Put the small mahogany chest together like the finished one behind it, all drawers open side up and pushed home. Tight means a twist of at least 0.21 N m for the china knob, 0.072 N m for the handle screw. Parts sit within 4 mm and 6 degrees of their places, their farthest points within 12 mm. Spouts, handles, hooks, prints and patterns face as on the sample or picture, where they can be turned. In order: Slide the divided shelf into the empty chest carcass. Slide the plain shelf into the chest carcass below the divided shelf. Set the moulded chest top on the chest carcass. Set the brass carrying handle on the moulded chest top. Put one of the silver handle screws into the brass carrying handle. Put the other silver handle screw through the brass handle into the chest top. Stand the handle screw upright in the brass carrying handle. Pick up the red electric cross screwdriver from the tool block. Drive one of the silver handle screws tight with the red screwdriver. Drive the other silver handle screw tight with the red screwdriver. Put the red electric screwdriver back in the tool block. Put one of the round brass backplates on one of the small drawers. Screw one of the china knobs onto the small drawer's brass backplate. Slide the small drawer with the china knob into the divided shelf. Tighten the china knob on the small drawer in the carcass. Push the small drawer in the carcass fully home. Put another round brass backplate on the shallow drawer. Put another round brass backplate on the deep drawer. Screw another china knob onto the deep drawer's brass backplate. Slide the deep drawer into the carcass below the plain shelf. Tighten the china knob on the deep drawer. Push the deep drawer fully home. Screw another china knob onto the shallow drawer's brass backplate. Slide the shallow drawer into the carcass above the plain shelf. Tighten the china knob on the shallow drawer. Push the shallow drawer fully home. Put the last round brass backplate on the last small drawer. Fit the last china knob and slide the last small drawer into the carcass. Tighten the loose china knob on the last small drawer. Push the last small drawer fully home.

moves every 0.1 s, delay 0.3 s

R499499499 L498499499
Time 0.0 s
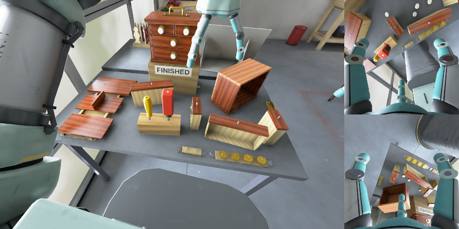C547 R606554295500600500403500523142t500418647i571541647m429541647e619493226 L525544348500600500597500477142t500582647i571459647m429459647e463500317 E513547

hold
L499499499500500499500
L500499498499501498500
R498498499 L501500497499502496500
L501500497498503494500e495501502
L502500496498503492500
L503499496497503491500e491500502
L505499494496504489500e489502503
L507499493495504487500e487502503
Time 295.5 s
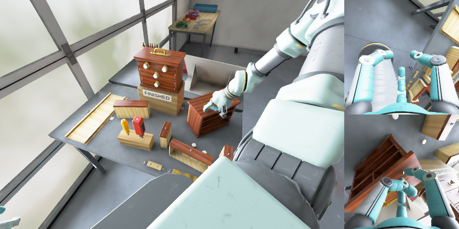C547 R548632376468591527430458558023t500524607i515509646m485508646e586515334 L387618259493595530445471578043t500530647i526485647m474485647e368573176 E460547

Ri500499501
Rt500500501i500497500
Rt500500502i500496500
Rt500500502
Rt500501502i500496500
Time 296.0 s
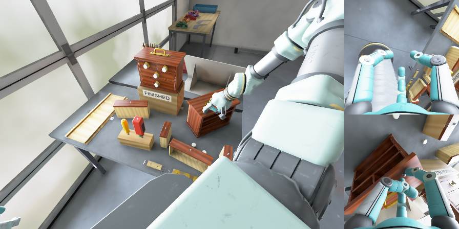C547 R548632376468590528430457557023t500525606i514509646m484509646e586516335 L386618260493595530445471578043t500530647i526485647m474485647e368573176 E460547

Rt500501503
R501502499500500500500t500500503i502501501
R501500499i503501501
R501497499500500499500
R501495500498500497500t500500498i504500501
R500495500496500494500i504499501
R499495500493500491500t500500499i501499501
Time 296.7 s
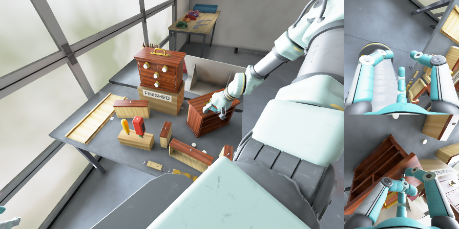C547 R548632376468591528430458558024t500525610i515509646m485509646e586516335 L386618260493595530445471578043t500530647i526485647m474485647e368573176 E460547

R498496500491500489500t500500501i499500500
R497496500490500489500t500500502
R497497500490500489500t500500502i498501500
R498497500491500490500
R499498500492500491500t500500499i499500500e464497510
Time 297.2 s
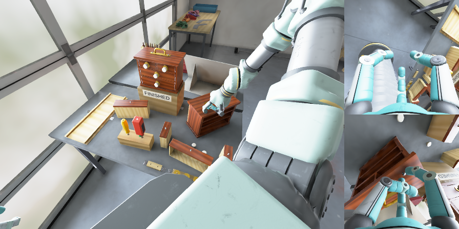C547 R548631376479596519426472561025t500525610i516508647m485509646e572510339 L386618259493595530445471578043t500530647i526485647m474485647e368573176 E460547

R499500500495500494500
R500503499497500496500
hold
Rt500500501
Rt500500502
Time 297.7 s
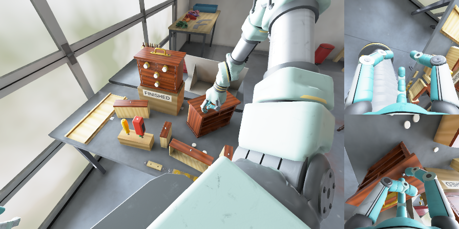C547 R547631376491599509423487563024t500525610i515509646m485509646e559508343 L387618259493595530445471578043t500530647i526485647m474485647e368573176 E460547

hold
Rt500500499
Rt500500499
Rt500500499
hold
Rt500500501
R503500499
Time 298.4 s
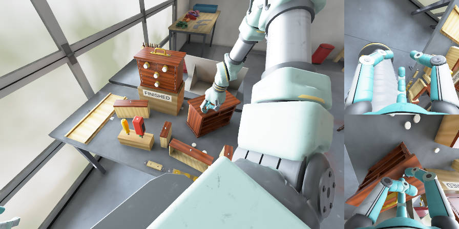C547 R547631377491599508423488563024t500525610i514509646m485508646e558508343 L387618259493595530445471578043t500530647i526485647m474485647e368573176 E460547

hold
hold
Rt500500499
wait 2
Rt500500501i502500500m502499500
R502500499
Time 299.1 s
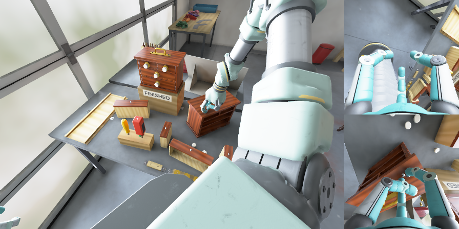C547 R547631376491599508423488563024t500525610i515509647m485508646e559508343 L387618259493595530445471578043t500530647i526485647m474485647e368573176 E460547

Rm502499500
Rt500500499m502499500
Rm502499500
hold
Ri501500500m502499500
Rt500500501m502498500
hold
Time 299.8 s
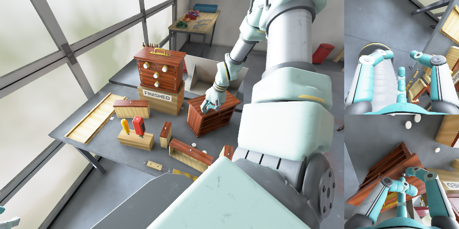C547 R548631377491599509423488563023t500525610i516510646m488507646e559508343 L387618259493595530445471578043t500530647i526485647m474485647e368573176 E460547

hold
R501498498t500500499
R501497498
R501495498
R500495498
R500495498t500500501
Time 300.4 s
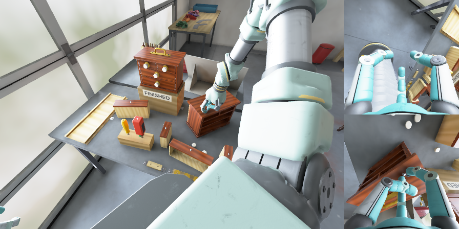C547 R548631376491599508423488563022t500525610i517510646m489506646e559508343 L387618259493595530445471578043t500530647i526485647m474485647e368573176 E460547

hold
hold
Rt500500499
hold
hold
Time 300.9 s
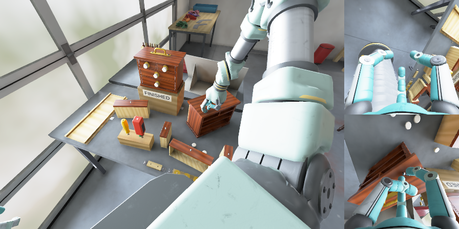C547 R548630376491599508423488563022t500525610i517510646m489506646e559507342 L387618259493595530445471578043t500530647i526485647m474485647e368573176 E460547

R501500500t500500501
R500501500
hold
R500500499
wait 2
Ri496498500m496503500
hold
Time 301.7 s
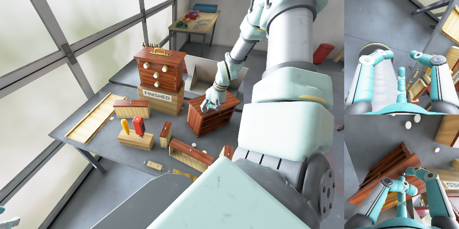C547 R548631376491599508423488563022t500526611i517510646m489506646e559508343 L387618259493595530445471578043t500530647i526485647m474485647e368573176 E460547

hold
hold
hold
hold
hold
hold
